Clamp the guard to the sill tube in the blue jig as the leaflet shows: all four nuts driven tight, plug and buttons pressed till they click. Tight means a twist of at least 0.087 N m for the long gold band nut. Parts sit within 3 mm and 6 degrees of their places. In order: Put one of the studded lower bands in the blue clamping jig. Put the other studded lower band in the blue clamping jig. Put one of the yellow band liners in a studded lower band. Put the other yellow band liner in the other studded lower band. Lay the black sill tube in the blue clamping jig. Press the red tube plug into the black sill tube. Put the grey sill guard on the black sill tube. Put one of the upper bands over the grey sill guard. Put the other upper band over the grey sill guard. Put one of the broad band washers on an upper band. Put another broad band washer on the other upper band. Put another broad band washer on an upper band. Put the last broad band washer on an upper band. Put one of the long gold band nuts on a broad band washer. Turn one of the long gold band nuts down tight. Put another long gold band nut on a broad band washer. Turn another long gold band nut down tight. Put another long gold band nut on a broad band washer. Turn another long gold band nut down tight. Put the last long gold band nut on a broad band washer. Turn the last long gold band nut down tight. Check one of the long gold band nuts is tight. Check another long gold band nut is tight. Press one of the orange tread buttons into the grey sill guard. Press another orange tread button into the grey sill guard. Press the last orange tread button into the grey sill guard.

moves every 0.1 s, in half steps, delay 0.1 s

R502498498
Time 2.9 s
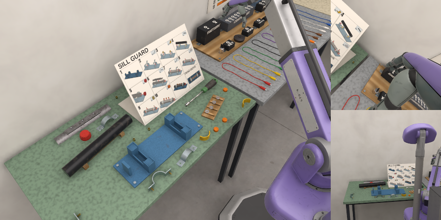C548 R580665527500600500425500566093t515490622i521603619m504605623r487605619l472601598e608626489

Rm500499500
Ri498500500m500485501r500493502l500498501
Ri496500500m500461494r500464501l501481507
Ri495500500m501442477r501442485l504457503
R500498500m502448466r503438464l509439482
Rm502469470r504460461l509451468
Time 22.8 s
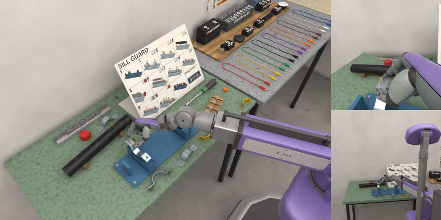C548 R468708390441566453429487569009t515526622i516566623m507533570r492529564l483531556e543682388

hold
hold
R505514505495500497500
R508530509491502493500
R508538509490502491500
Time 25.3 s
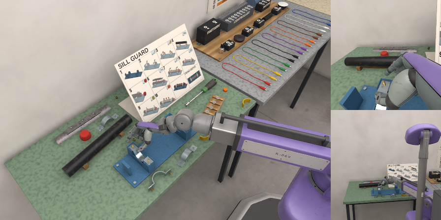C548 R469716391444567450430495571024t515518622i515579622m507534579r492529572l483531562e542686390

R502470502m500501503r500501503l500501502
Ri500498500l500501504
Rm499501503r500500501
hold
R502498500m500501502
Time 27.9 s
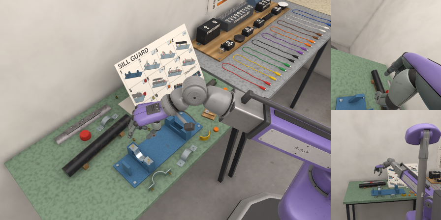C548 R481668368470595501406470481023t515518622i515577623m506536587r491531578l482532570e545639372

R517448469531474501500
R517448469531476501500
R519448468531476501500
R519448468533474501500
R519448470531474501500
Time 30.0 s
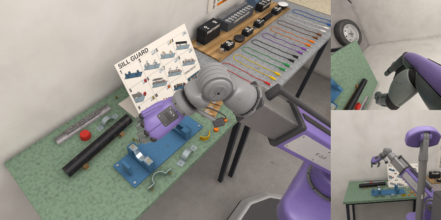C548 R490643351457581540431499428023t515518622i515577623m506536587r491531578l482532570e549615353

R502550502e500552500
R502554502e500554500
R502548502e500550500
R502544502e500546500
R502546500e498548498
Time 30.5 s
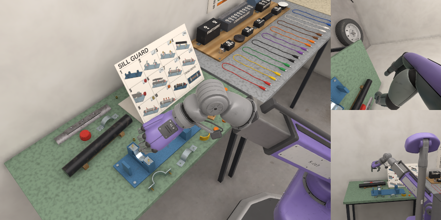C548 R490655351457581540431499428023t515518622i515577623m506536587r491531578l482532570e549627353

R502540500e500542498
R502540502e500542498
R502542502e500544500
R502550502e498552500
R502540502e498544500
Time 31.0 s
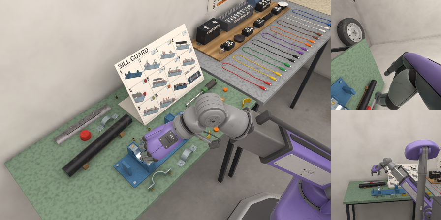C548 R490666351457581540431499428023t515518622i515577623m506536587r491531578l482532570e549638353

R502542502e500544498
R502540502e500542498
R502548502e500550498
R502546502e500548498
R502546502e500548498
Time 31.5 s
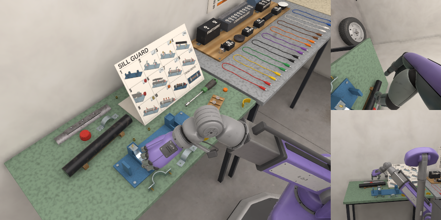C548 R490678351457581540431499428023t515518622i515577623m506536587r491531578l482532570e549649353

R500546500e498548500
R500548500e498550500
R502550502e500552498
R502550502e500552500
R502548502e500550500
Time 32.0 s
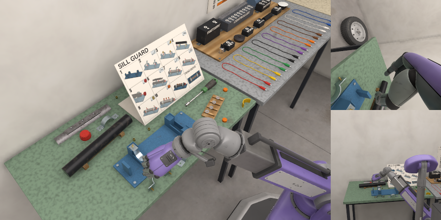C548 R490690351457581540431499428023t515518622i515577623m506536587r491531578l482532570e549661353

R502548502e500550498
R502550502e500552500
R502552502e500554498
R500548500e498550500
R502548500e500550498
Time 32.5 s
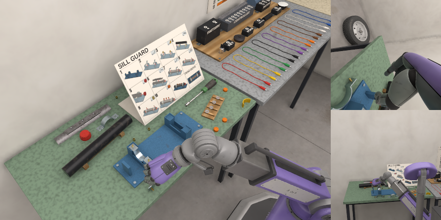C548 R490702351457581540431499428023t515518622i515577623m506536587r491531578l482532570e549673353

R502548502e500550500
R502550502e500552500
R500548502e498550500
R502542500e500544500
R502532502e498536500
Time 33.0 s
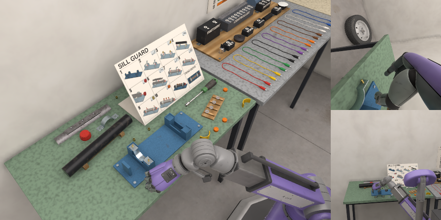C548 R490714351457581540431499428023t515518622i515577623m506536587r491531578l482532570e549685353

R502524502e498528500
R500514502e498516500
hold
hold
hold
R502502500
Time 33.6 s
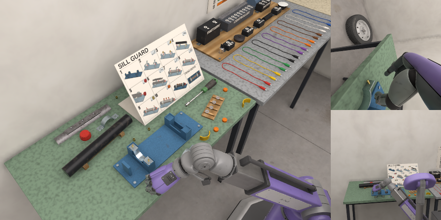C548 R490719351457581540431499428023t515518622i515577623m506536587r491531578l482532570e549691353

R500502498
hold
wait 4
R502500502
R501500504
hold
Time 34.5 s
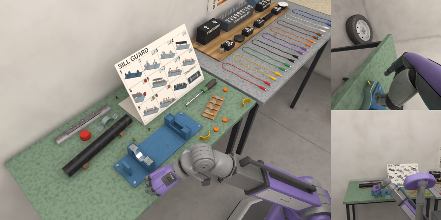C548 R490719351457581540431499428023t515518622i515577623m506536587r491531578l482532570e549691353

R500500502
hold
hold
R499520508502498498500
R494540515
R493550517
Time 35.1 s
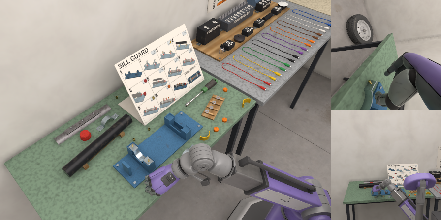C548 R490722352458581541431500427023t515518622i515577623m506536587r491531578l482532570e548692353

R492542512
R495530507
R497524507
R499512504
hold
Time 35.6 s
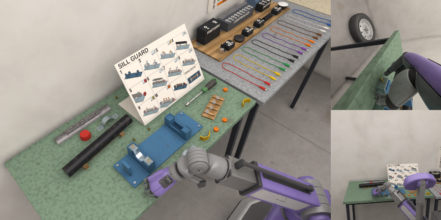C548 R488730354458581541431501427023t515518622i515577623m506536587r491531578l482532570e547700356

hold
hold
R500498502
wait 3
Rt500502500i500498500
Rt500505500i500495500
hold
Rt500504500i500495500
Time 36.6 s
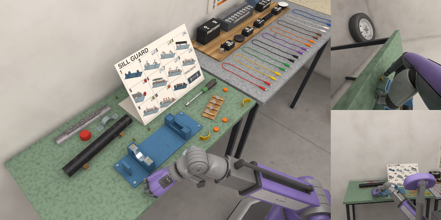C548 R487731354458581541431501427019t515521622i515574623m506536587r491531578l482532570e547701356

Rt500504500i500495500
Rt500504500i500495500
Rt500504500i500494500
Rt499500500i500498500
Rt500505498i501494499m500500499r500500498
Rt500510497i501490498m500498496r500499496l501499497
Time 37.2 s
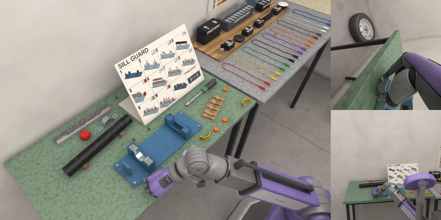C548 R487731354458581541431501427013t515525622i515568623m506536587r491531578l482532570e547701356

Rt501511497i501489498l502499496
Rm500498496r500499496
Rm500498496r500499496l502500496
Rm500498496r500499496l501499496
Rm501499496r500499496l501499496
Rm501499496r500499496l500499496
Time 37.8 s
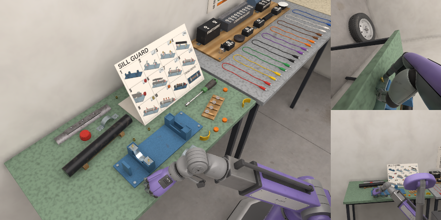C548 R487731354458581541431501427010t515525622i515567623m506533580r492529573l484531563e547701356

Rt501515496i502485497m500499496r500499496
Rt502518494i503482496m500499496r500499496l500500498
Rm500499496r500499496l501501498
Rt502519494i503482496m500499496r500500496
Rm500500497l500501498
hold
Rm500501498r500500497
R500496502
R502480502
